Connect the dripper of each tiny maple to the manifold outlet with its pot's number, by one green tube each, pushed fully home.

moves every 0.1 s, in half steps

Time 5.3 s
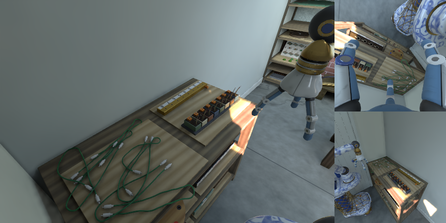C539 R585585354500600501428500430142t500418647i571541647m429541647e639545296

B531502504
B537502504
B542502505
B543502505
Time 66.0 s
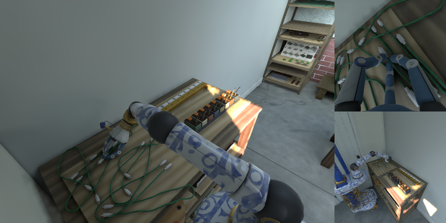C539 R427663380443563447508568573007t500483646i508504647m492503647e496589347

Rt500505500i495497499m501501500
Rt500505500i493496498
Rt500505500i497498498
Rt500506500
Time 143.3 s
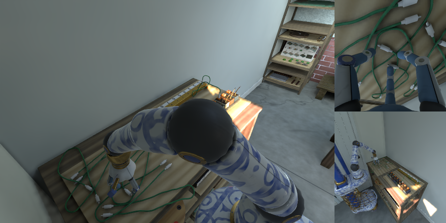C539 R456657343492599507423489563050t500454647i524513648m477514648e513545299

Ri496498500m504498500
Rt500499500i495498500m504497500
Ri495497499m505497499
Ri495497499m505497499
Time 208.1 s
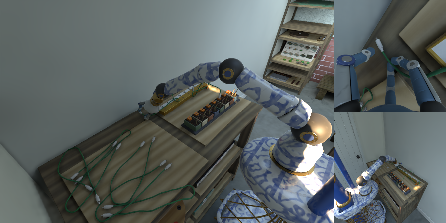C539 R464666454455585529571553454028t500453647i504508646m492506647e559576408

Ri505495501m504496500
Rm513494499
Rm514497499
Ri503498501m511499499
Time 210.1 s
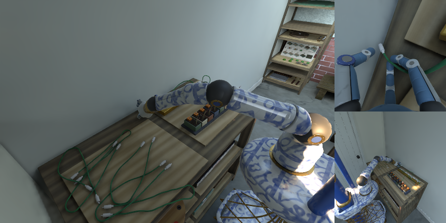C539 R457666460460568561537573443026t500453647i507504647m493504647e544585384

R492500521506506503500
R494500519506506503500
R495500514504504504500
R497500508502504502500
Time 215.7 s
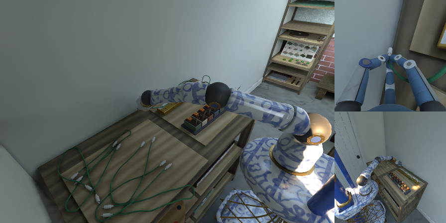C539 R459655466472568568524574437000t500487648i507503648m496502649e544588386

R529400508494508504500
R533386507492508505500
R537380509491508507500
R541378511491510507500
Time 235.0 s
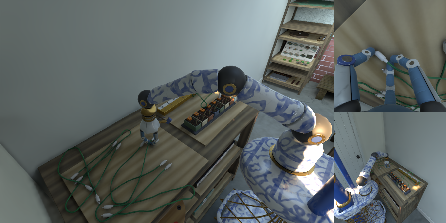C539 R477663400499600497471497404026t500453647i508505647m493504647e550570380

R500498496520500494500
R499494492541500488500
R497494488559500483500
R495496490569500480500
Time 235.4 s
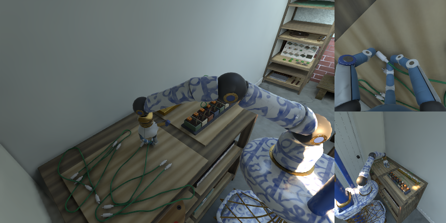C539 R477663399507598521472522407025t500455647i508505647m493504647e547572369

R495500490572500478500
R495500488569500480500
R495500490557500485500
R498500494543500488500
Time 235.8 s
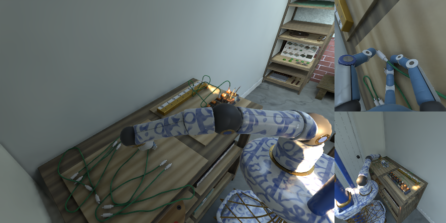C539 R476663398519576562478565427025t500455647i508505647m493504647e542589352

R500500498525500492500
R500500498514500497500
hold
hold
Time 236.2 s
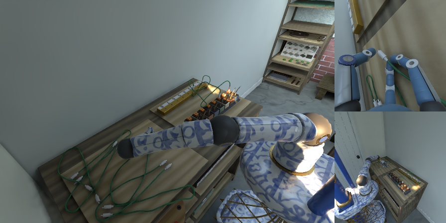C539 R476662398521567571480574436025t500455647i508505647m493504647e541596349

hold
Rt500506501
Rt500504502
Rt500505502
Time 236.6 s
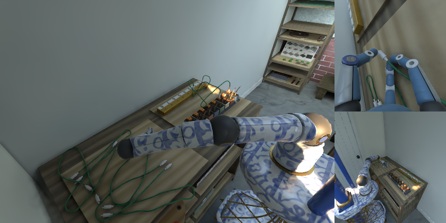C539 R476662398521567571480574436022t500459649i508505647m493504647e541596349

Rt500506501
Rt500508500
Rt500509499
Rt500509499
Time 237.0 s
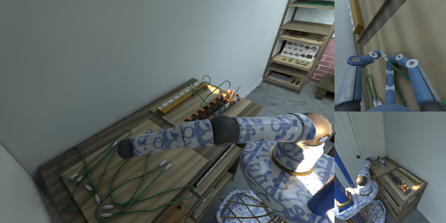C539 R476662398521567571480574436016t500468649i508505647m493504647e541596349

Rt500508499
Rt500508499
Rt500508499
Rt500508499
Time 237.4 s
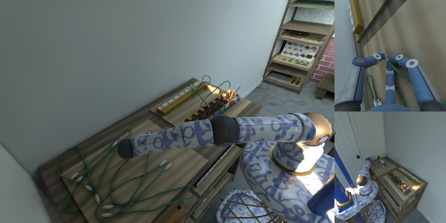C539 R476662398521567571480574436010t500478648i508505647m493504647e541596349

Rt500506499
Rt500508498
Rt500508497
Rt500501500i497498500
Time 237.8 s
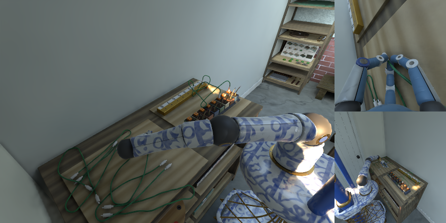C539 R476662398521567571480574436005t500486646i508505647m493505647e541596349

Ri495497499
hold
Rt500499500i494497499
Rt500502500i498499499m503499499
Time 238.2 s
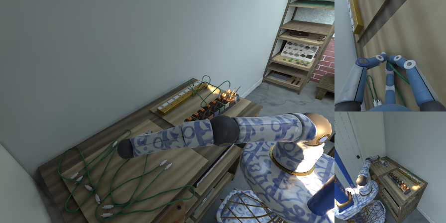C539 R476662398521567571480574436004t500484647i505502647m491504648e541596349

Rt500506497i493496495m509496495
Rt500510496i489494492m514493492
Rt500508496i490495493m512493493
hold
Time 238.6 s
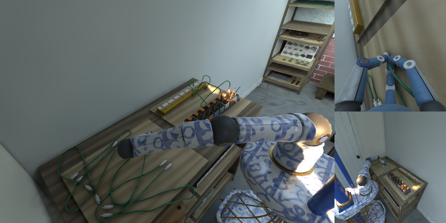C539 R476662398521567571480574436000t500487646i503501646m494504647e541596349

R500498500i490495494
R500496500
R500492502t500507497
R502490502
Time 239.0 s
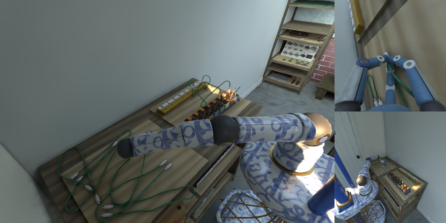C539 R476661398521567571480574436000t500486646i503501646m494504647e541595350

R502490500i491496494
R500490500
R500492500
R500494500
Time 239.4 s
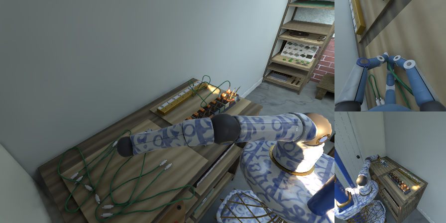C539 R476660398521567571480574436000t500487646i504501646m494504647e541594349

hold
hold
hold
R494502501500490500500
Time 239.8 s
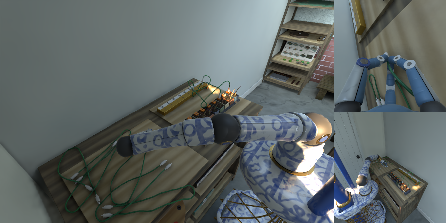C539 R476660398521567571481574436000t500487646i504501646m495504647e541594349

R490504501500480500500
R488504501502478500500
R490502501502482500500
R494504501
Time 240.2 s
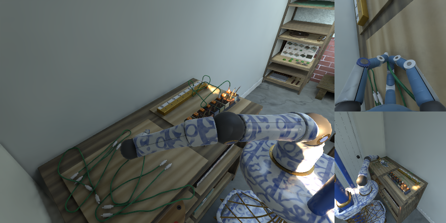C539 R474661398511567574490575434000t500487646i504500646m495504647e542590346

R498500500500496500500
hold
hold
Rt500496499i502503500m497501500
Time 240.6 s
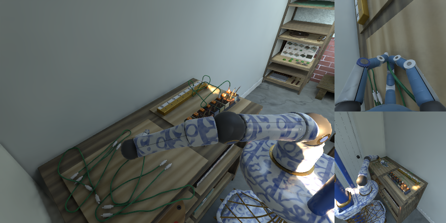C539 R473661398511567574491575434000t500486646i504500646m494504647e543589346

hold
Rt500496499m496501500
Rt500495499i504503501m498500500
Rt500494500m500499500
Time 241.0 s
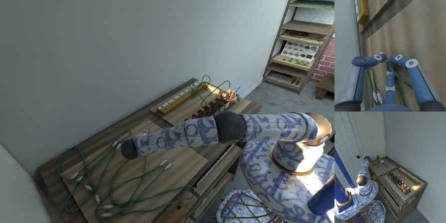C539 R473661398511567574491575434009t500481645i507504646m491506647e543589346

Rt500493501i502502501
Rt500492502
Rt500492501
Rt500492501
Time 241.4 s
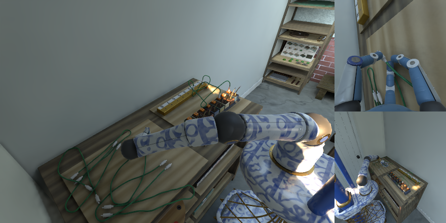C539 R473661398511567574491575434016t500471646i508505647m491505647e543589346

Rt500492501
Rt500492501
Rt500492500
hold
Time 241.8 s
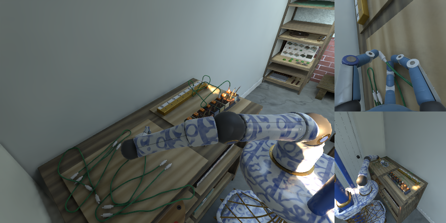C539 R473661398511567574491575434023t500461647i508505647m491505647e543589346

hold
hold
Rt500499500
hold
hold
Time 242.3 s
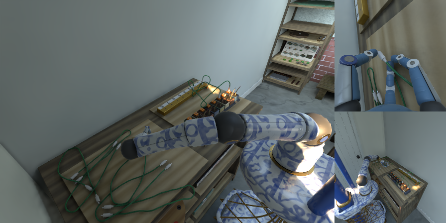C539 R473661398511567574491575434024t500459647i508505647m491505647e543589346

hold
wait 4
R494504501500490500500
R486508501498480500500
R486508499500478500500
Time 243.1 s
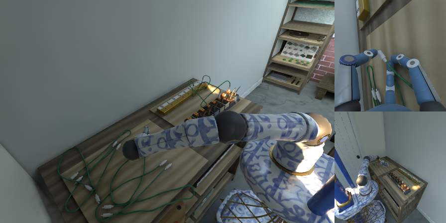C539 R472661398507567574494575434024t500459647i508505647m491505647e543587345

R488506501500482500500
R494502501500490500500e505494488
hold
R500500498500498500500
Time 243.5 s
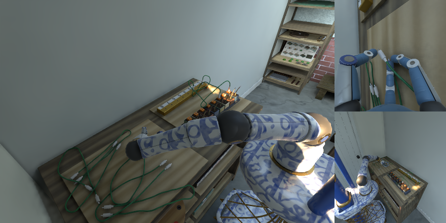C539 R470662399499567574501574433024t500459647i508505647m492504647e544586343

hold
Rm500501500
Rt500507500
Rt500503502
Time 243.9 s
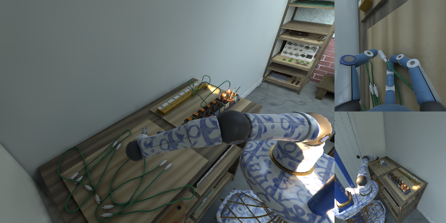C539 R470662398499567574501574433023t500460647i508505647m492505647e544586343

Rt500503502
Rt500504502
Rt500506500
Rt500507500
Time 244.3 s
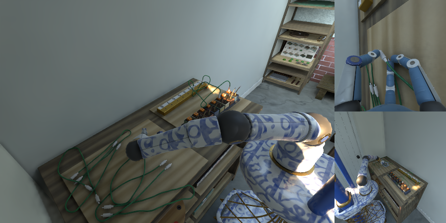C539 R470662398499567574501574433019t500466649i508505647m492505647e544586343

Rt500508499
Rt500508499
Rt500508499
Rt500507499
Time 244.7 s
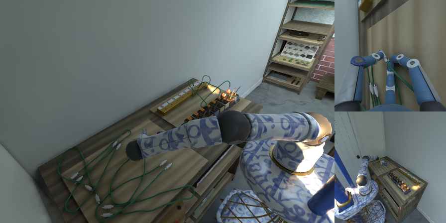C539 R470662398499567574501574433013t500476648i508505647m492505647e544586343

Rt500507499
hold
Rt500505499m499499500
Rt500505499
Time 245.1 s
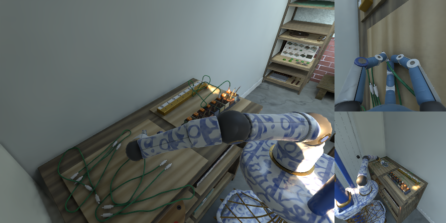C539 R470662398499567574501574433009t500482647i508505647m492505647e544586343

Rt500505499m499498500
Rt500502500i497498500m503498500
Rt500504500i495497500m505498500
Rt500499500m506497499
